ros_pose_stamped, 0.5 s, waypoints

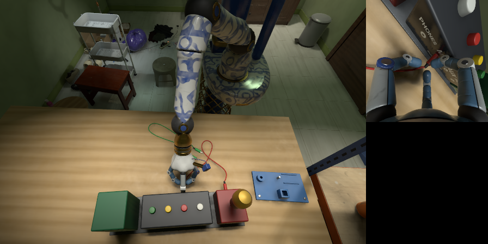R 609 -255 846, 59 0 -81, 40 -87 29, 22, tips 0 -20 133, 14 8 132, -17 10 132. Base. Camera 758 -252 1516, -55 0 -84, 0 100 -1
pose: {position: {x: 0.6086, y: -0.2553, z: 0.8458}, orientation: {x: 0.919, y: 0.244, z: 0.298, w: 0.078}}
gripper: {position: 0.0217}
thumb: {thumb_x: 0.0000, thumb_y: -0.0205, thumb_z: 0.1326}
index: {index_x: 0.0144, index_y: 0.0084, index_z: 0.1320}
middle: {middle_x: -0.0168, middle_y: 0.0097, middle_z: 0.1324}
base: {forward: 0.0000, left: 0.0000, turn_left: 0.000}

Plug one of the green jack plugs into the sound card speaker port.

pose: {position: {x: 0.5539, y: -0.2505, z: 0.8811}, orientation: {x: 0.897, y: 0.325, z: 0.296, w: 0.053}}
gripper: {position: 0.0226}
thumb: {thumb_x: 0.0000, thumb_y: -0.0193, thumb_z: 0.1325}
index: {index_x: 0.0163, index_y: 0.0097, index_z: 0.1321}
middle: {middle_x: -0.0171, middle_y: 0.0095, middle_z: 0.1326}
base: {forward: 0.0002, left: 0.0000, turn_left: 0.000}
